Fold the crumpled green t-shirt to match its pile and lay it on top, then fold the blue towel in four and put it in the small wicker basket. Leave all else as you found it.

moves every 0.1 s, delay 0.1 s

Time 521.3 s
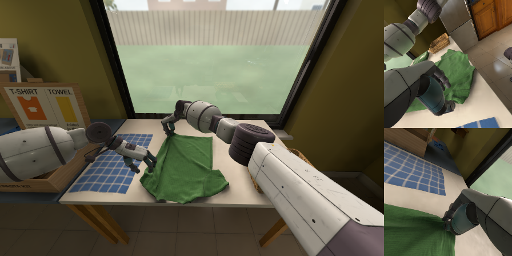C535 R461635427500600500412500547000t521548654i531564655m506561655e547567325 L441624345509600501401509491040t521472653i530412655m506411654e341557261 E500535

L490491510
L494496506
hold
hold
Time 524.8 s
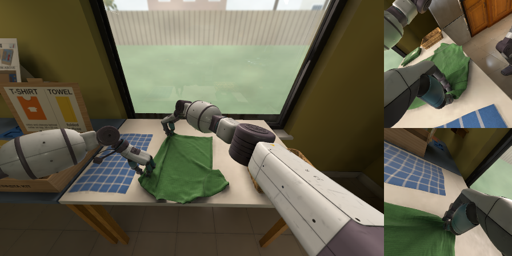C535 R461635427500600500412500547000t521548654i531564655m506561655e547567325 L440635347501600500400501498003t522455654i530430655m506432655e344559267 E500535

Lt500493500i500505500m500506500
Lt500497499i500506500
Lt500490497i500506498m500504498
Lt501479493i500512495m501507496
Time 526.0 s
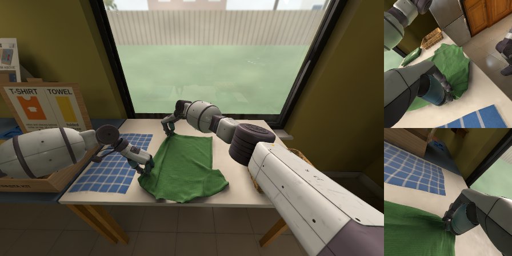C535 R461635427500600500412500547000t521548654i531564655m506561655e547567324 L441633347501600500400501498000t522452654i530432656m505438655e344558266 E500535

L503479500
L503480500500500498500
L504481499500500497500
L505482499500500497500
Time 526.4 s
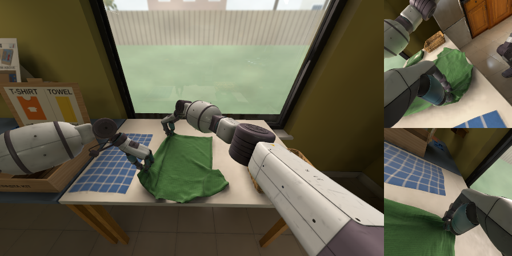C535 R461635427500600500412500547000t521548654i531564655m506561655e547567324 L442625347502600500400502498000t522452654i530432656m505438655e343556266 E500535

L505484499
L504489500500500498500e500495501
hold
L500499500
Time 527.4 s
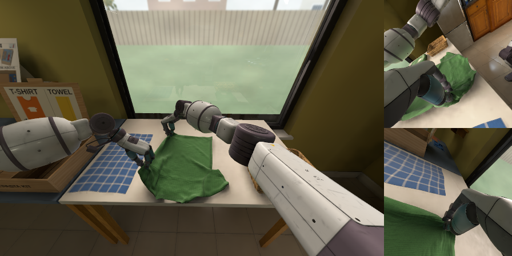C535 R461635427500600500412500547000t521548654i531564655m506561655e547567324 L444619347506600500400506498000t522452654i530432656m505438655e343554266 E500535

hold
L499500500500500503500
L498501500499500507500
L498502501499500511500
L498504501500500514500
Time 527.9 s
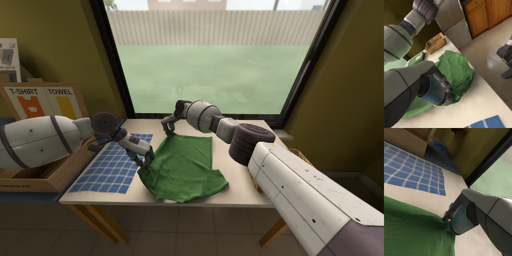C535 R461635427500600500412500547000t521548654i531564655m506561655e547567325 L443620347496600499400496498000t522452654i530432656m505438655e344553268 E500535

L500505500500500515500
L501506500500500515500
L501507501500500515500
L502509500500500513500e512495518
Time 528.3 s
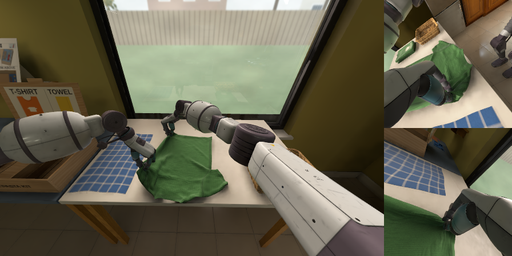C535 R461635427500600500412500547000t521548654i531564655m506561655e547567325 L442622347475597499403475498000t522452654i530433656m505438654e349551276 E500535

L505511499500500510500e512496517
L507513499500500508500
L509513498500500507500
L511512498500500505500
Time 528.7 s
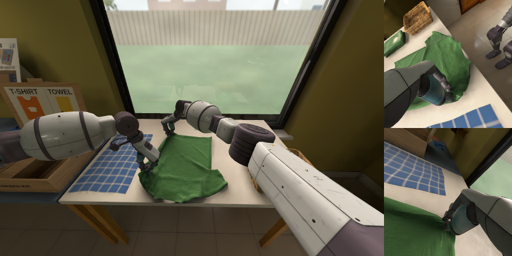C535 R461635427500600500412500547000t521548654i531564655m506561655e547567324 L444627346462593499407462498000t522452654i530433656m505438654e353551282 E500535

L511511498
L511510498
L512508498500500498500
L513506498
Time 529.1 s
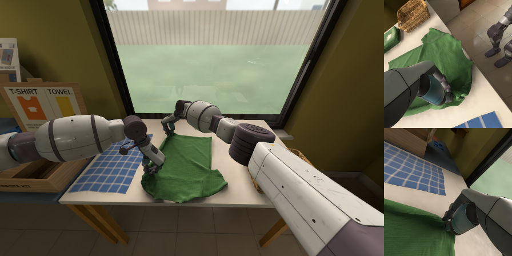C535 R461635427500600500412500547000t521548654i531564655m506561655e547567324 L449632346461592499408461498000t522452654i530433656m505438654e356553285 E500535

L511504499500500498500
L509503499
hold
hold
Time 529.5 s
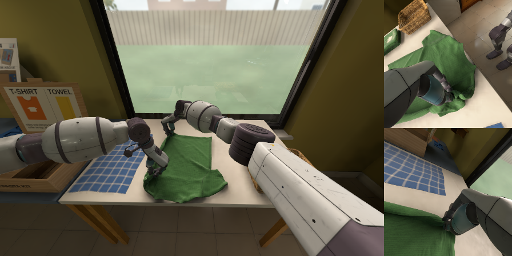C535 R461635427500600500412500547000t521548654i531564655m506561655e547567324 L453633345463593499407463498000t522452654i530433656m505438654e358555287 E500535

hold
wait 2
L505500499500500499500
L509499498500500497500
L510499498500500497500
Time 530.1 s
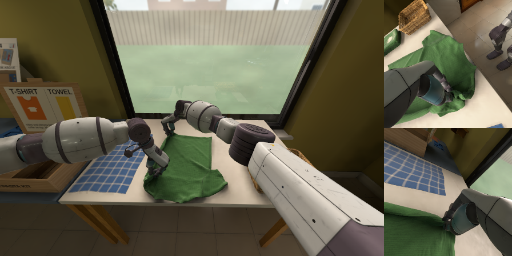C535 R461635427500600500412500547000t521548654i531564655m506561655e547567324 L453633345463593499407463498000t522452654i530433656m505438654e358555287 E500535

L509499499500500497500
L510499499500500497500e502500502
L509499499500500497500e500497501
L506499499e499498500
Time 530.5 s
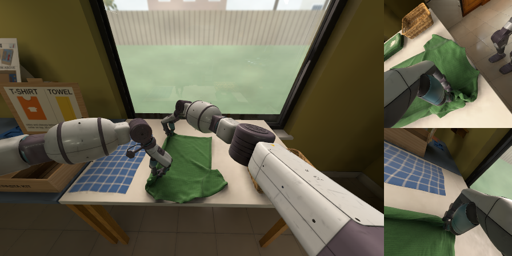C535 R461635427500600500412500547000t521548654i531564655m506561655e547567324 L458633344468595499405467498000t522452654i530433656m505438654e359556287 E500535

L502500499500500499500
L500500500
hold
hold
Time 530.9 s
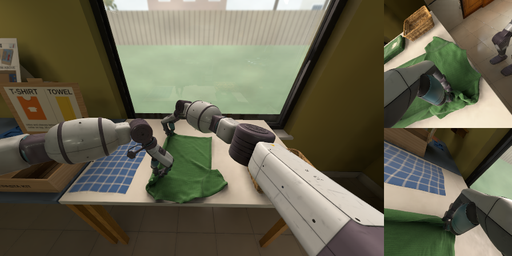C535 R461635427500600500412500547000t521548654i531564655m506561655e547567324 L460632344469595499405469498000t522452654i530433656m505438654e359555288 E500535

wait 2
Lt502478491i499513494m501503497
Lt500498497i499498498m500490500
Lt499514499i499486500m501485500
Lt499517499i499486499m501487499
Lt500518500i500485500m500485500
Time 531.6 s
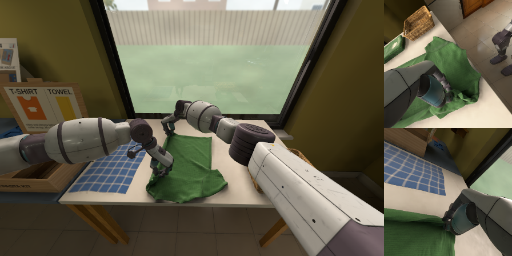C535 R461635427500600500412500547000t521548654i531564655m506561655e547567324 L459632344469595499405469498010t521457653i530425655m506427654e359555287 E500535

Lt500507500i500494500m500491501
hold
Li500501500
Lt500499500
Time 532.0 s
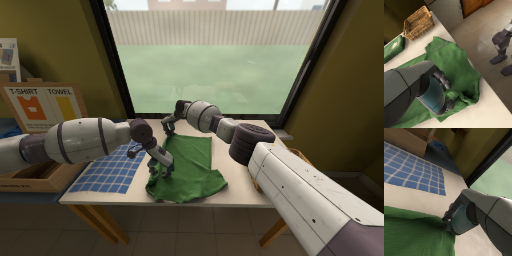C535 R461635427500600500412500547000t521548654i531564655m506561655e547567324 L459632344469595499405469498031t521468653i530417654m506417655e359555287 E500535

Lm500501500
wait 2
L500494500500500498500t500502500i500498500m500497500
L499487500500500496500
L498482500501500494500
L498480500501500493500
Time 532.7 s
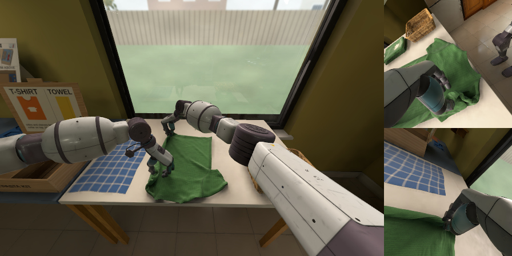C535 R461635427500600500412500547000t521548654i531564655m506561655e547567324 L459629344473596499404473498034t521469653i530415654m506414655e356554285 E500535

L495482502500500491500
L492485505500500489500
L484489508500500488500
L479492511500500488500
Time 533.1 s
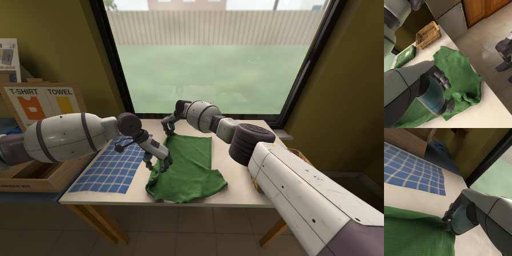C535 R461635427500600500412500547000t521548654i531564655m506561655e547567324 L457621345487599500401487498035t521470653i530415655m506414655e351555278 E500535

L479496512500500490500e489501484
L484498510500500493500
L492499506
hold
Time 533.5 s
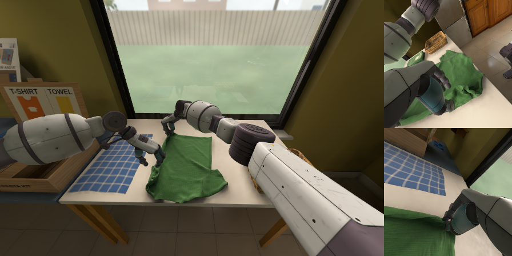C535 R461635427500600500412500547000t521548654i531564655m506561655e547567325 L450619350500600500400500498035t521470653i530415655m506414655e348555273 E500535

L500500500
hold
L499501499500500499500t500501500i500499500
L497506500500500497500
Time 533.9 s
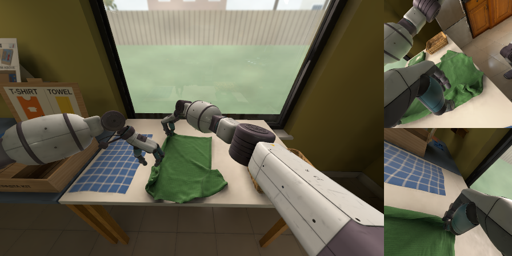C535 R461635427500600500412500547000t521548654i531564655m506561655e547567324 L450619350500600500400500498035t521470653i530415655m506414655e347555273 E500535

L494511500500501495500
L492517500500502491500
L492520500500502489500
L494520500500501491500
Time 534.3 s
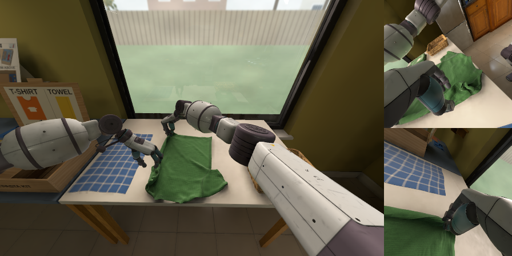C535 R461635427500600500412500547000t521548654i531564655m506561655e547567324 L448625350510599500401510500036t521470653i530414655m506414655e346560268 E500535

L497518500500501494500
L499516500
L500514500e501503500
L500510499e501500501
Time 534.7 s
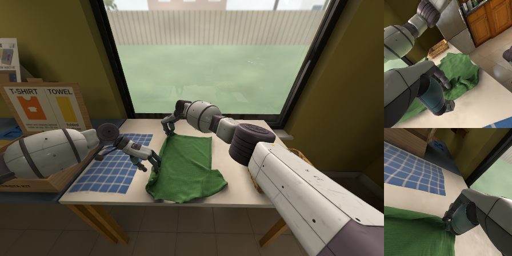C535 R461635427500600500412500547000t521548654i531564655m506561655e547567324 L447632350518598500402518501036t521470653i530414655m506414655e346564267 E500535

L500506499
L500504499
hold
hold
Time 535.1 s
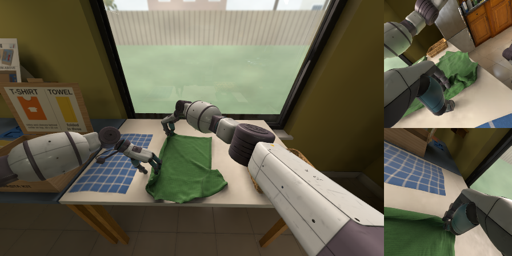C535 R461635427500600500412500547000t521548654i531564655m506561655e547567325 L447635350518598500402518501036t521470653i530414655m506414655e346565267 E500535

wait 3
Lm500501499
Lt500496500i500504500m500505500
Li500505500
Lt500496500m500504500
L500501500t500496500i500505500m500505500
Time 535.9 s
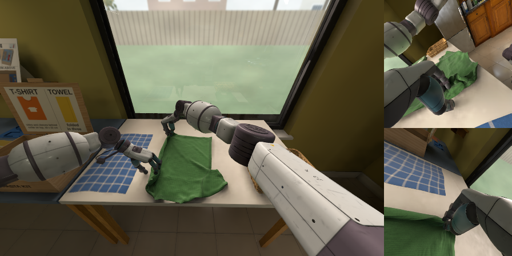C535 R461635427500600500412500547000t521548654i531564655m506561655e547567324 L447635350518598500402518501030t521468653i530417655m506417655e346565267 E500535

Li500505500m500505500
Lt500497500i500505500m500505500
Lt500497500i500505500m500505500
Lt500496500i500505500m500505500
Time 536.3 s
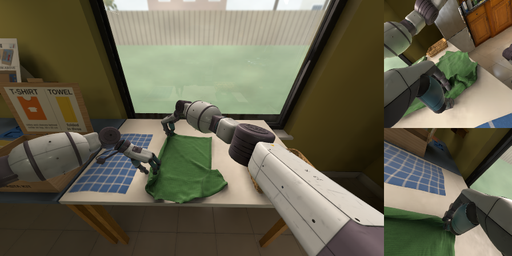C535 R461635427500600500412500547000t521548654i531564655m506561655e547567324 L447635350518598500402518501020t521464653i530423655m506423655e346565267 E500535

Lt500496500i500505500m500505500
Lt500496500i500506500m500505500
Lt500496500i500506500m500506500
Lt500496501i500506500m500506500
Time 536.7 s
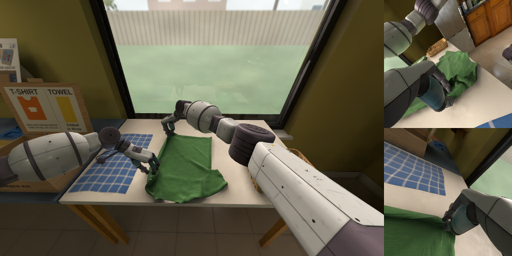C535 R461635427500600500412500547000t521548654i531564655m506561655e547567324 L447635350518598500402518501010t521459653i530429655m506429655e346565267 E500535

Lt500496500i500506499m500506499
Lt500495500i500506500m500506500
Lt500494500i500506500m500505500
Li500505499m500504500
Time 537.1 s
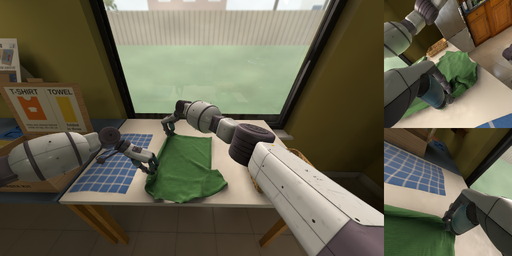C535 R461635427500600500412500547000t521548654i531564655m506561655e547567324 L447635350518598500402518501000t522455653i530434655m506435655e346565267 E500535

Lt500493499
Lt501490497i500507497m500503498
Lt502481494i499514495m500507497
Lt503472489i499521492m501510495
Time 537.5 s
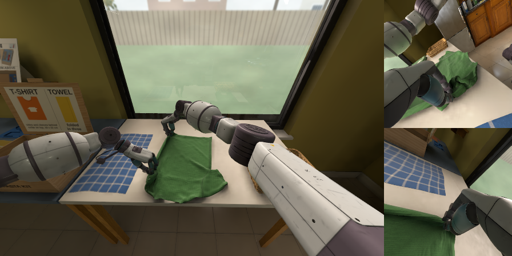C535 R461635427500600500412500547000t521548654i531564655m506561655e547567324 L447635350518598500402518501000t521454654i530435655m506439655e346565267 E500535

Lt503471488
Lt504470488i500521491
L501501500
hold
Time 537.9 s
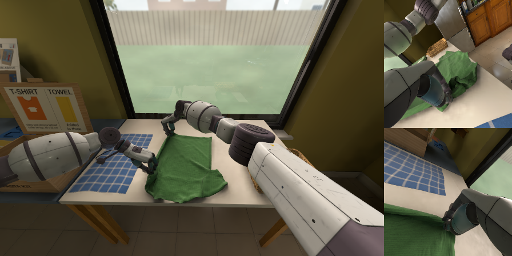C535 R461635427500600500412500547000t521548654i531564655m506561655e547567324 L447635350518598500402518501000t522454654i531437655m506441654e346565267 E500535

L500501500
L500501500
Li495518492
L500501500
L500502500
hold
hold
hold
L500503500
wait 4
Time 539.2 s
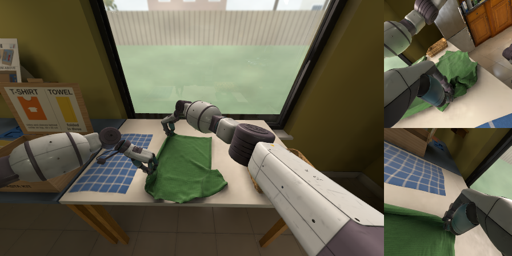C535 R461635427500600500412500547000t521548654i531564655m506561655e547567325 L447636350517598500402517501000t522453654i534439655m506441654e346565268 E500535

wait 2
L499498500
L498492500500500501500
L497485500500499502500
L497480500500499502500
L498477500500499502500
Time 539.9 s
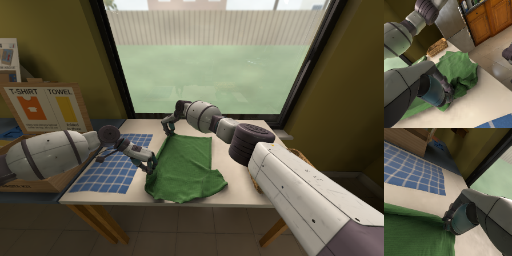C535 R461635427500600500412500547000t521548654i531564655m506561655e547567324 L446631350515599500401515500000t522453654i534439655m506441654e345562267 E500535

L499477500500499502500e497487500
L501478500500499502500
L502478499500499502500
L504478497500499502500
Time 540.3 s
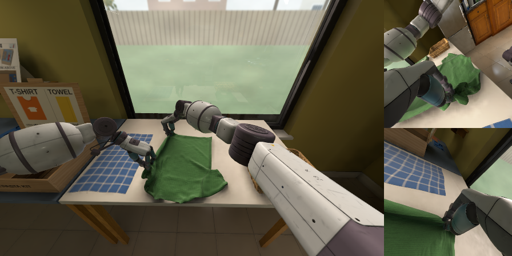C535 R461635427500600500412500547000t521548654i531564655m506561655e547567324 L446622350512599500401512499000t522453654i534439655m506441654e344558267 E500535

L505479497500499502500
L505483498500500502500
L504488498499500502500
L503493499
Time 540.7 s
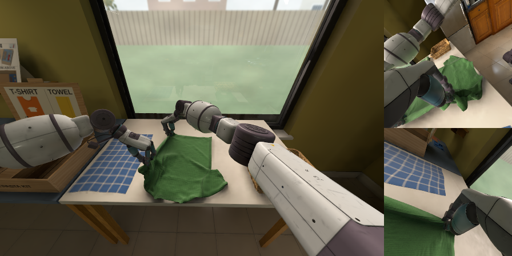C535 R461635427500600500412500547000t521548654i531564655m506561655e547567325 L447614349510600501400510498000t522453654i534439655m506441654e344555267 E500535

L501497500500500500500
hold
hold
hold
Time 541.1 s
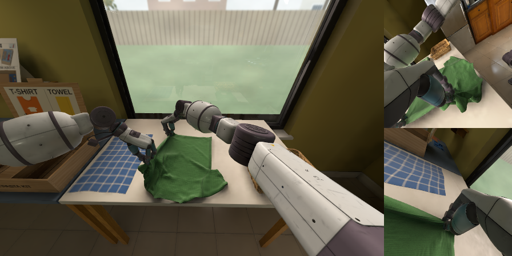C535 R461635427500600500412500547000t521548654i531564655m506561655e547567324 L448612348509600500400509498000t522453654i534439655m506441654e344555268 E500535

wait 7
Rt503525490i498484493m500494496
Rt502510496i498500499m500505499
Rt501492499i498506498m500510498
Rt500485500i498516501m500516500
Rt501483500i499518500m500516500
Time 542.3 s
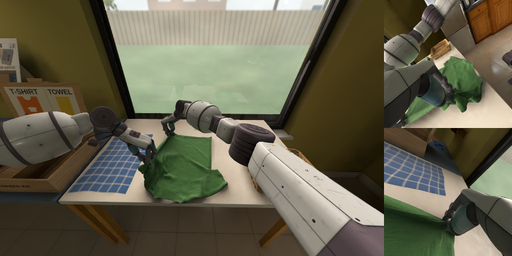C535 R461635427500600500412500547001t521546652i530567654m506568653e547567324 L448612348509600500400509498000t522453654i534439655m506441654e344555268 E500535

Ri500514500m500513501
Rt500497500i500505499m500506501
hold
hold
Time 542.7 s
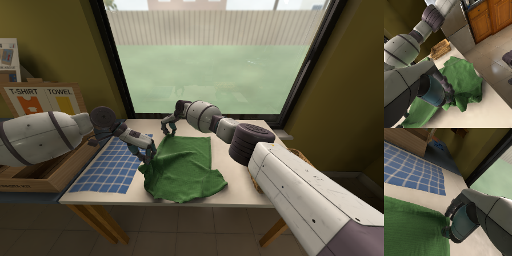C535 R461635427500600500412500547029t521533653i530583654m506582655e547567324 L448612348509600500400509498000t522453654i534439655m506441654e344555268 E500535

hold
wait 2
R499497500
R499493500
R498491500
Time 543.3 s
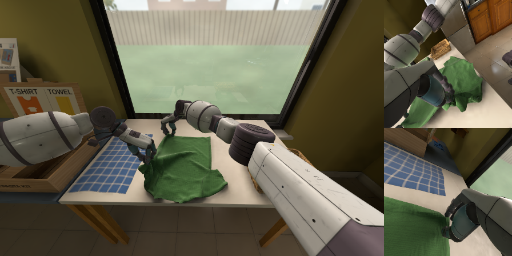C535 R461634427500600500412500547029t521533653i530583654m506582655e547566325 L448612348509600500400509498000t522453654i534439655m506441654e344555268 E500535

R498492501
R498492501
R498492501
R499495500
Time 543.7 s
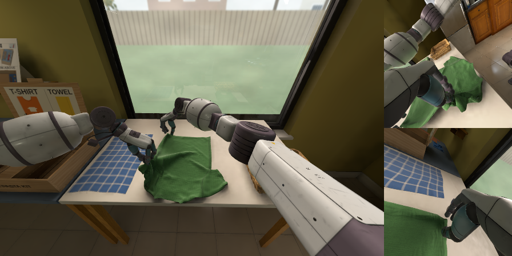C535 R460630427500600500412500547029t521533653i530583654m506582655e547565325 L448612348509600500400509498000t522453654i534439655m506441654e344555268 E500535

hold
hold
hold
R497501500
R494503500
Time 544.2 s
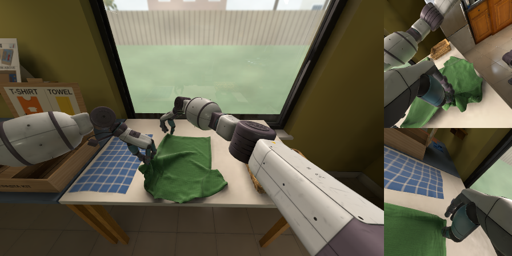C535 R460630427500600500412500547029t521533653i530583654m506582655e547565325 L448612348509600500400509498000t522453654i534439655m506441654e344555268 E500535

R491506500
R492508500
R494510500
R498512501
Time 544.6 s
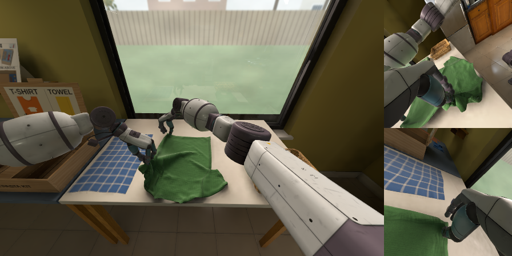C535 R457633427500600500411500547029t521533653i530583654m506582655e542566324 L448612348509600500400509498000t522453654i534439655m506441654e344555268 E500535

R500511501
R500509500
hold
hold
